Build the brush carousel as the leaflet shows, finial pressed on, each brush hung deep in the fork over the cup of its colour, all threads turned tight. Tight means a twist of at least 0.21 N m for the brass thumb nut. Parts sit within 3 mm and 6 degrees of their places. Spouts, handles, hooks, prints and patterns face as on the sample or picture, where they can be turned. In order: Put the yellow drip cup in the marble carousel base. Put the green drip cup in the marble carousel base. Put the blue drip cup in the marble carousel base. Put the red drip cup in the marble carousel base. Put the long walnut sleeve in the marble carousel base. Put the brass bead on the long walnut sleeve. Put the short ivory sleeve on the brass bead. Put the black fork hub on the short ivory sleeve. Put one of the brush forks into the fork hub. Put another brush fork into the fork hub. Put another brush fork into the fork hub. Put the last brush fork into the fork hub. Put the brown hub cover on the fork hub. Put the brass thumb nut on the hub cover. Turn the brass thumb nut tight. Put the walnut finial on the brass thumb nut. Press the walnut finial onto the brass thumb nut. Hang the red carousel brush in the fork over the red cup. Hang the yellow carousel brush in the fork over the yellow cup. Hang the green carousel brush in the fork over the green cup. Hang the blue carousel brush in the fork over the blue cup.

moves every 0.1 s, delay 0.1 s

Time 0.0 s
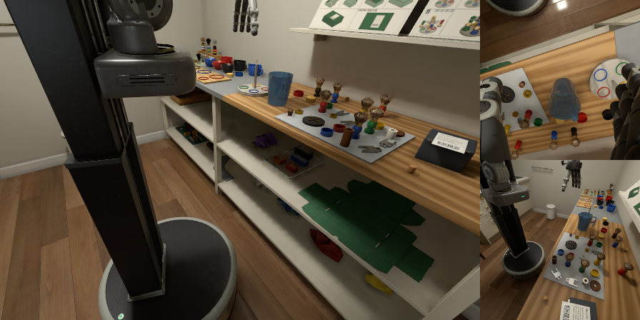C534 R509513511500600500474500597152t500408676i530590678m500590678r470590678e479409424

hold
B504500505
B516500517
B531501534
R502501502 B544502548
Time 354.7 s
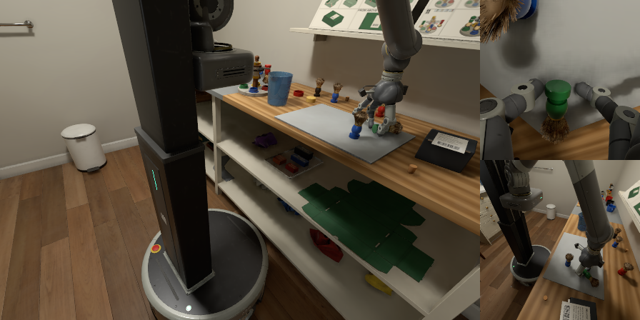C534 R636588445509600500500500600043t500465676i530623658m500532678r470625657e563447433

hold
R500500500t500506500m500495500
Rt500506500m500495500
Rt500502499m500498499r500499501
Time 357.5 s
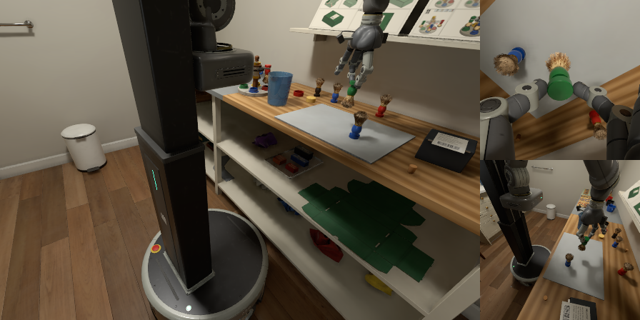C534 R604549464505600502503498600033t500471676i530614666m500527678r470617663e530414436

R445499530500501504500
R445499530501501503500
R445498530501501503500
R445498530501501503500
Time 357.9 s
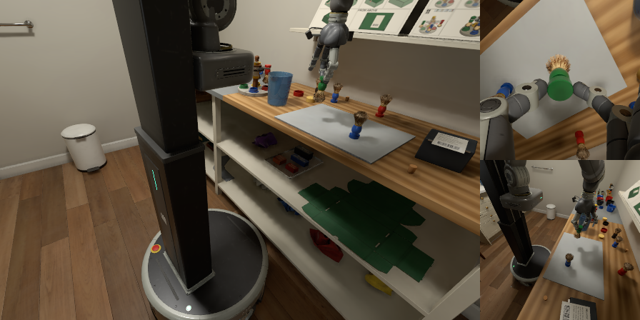C534 R579549477501600502505498600033t500471676i530614666m500527678r470617663e518409439

R445499530500501503500
R445499530500501503500
R445499530501501504500
R445498529501501504500
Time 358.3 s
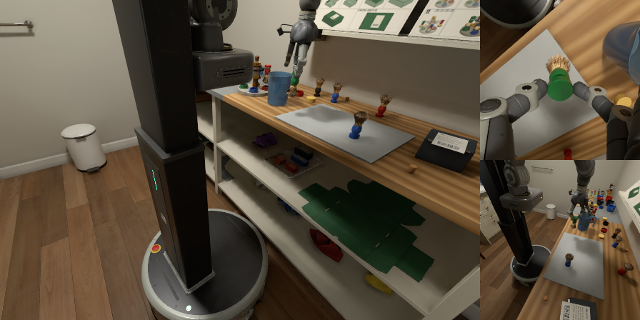C534 R554548490497600502506498600033t500471676i530614666m500527678r470617663e508406441

R446499530501501503500
R447499533501501503500
R449499536501501503500
R452498540501501503500
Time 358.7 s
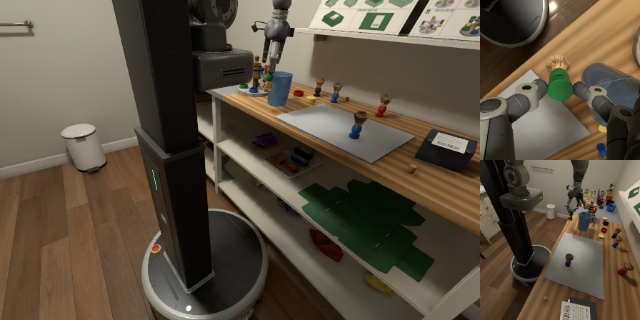C534 R530548504493600503508497600033t500471676i530614666m500527678r470617663e502405444

R455498544501501504500
R459499547501501504500
R464499551501501504500
R468498554501501503500
